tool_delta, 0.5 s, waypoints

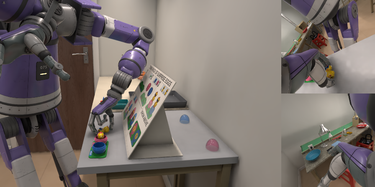R -187 79 361, 54 67 -50, -68 0 -73, 96, tips 15 -12 123, 21 106 124, 4 106 125, -13 107 122. L -151 390 826, 12 99 -11, 88 -5 48, 48, tips 15 -16 124, 24 -78 125, 6 -79 125, -10 -42 59. Base. Camera 408, 0 27 96, 100 -1 0

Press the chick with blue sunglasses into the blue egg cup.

R500500500 L493503453500500500501t500501500i500499500m500500500r500502507 B500500500
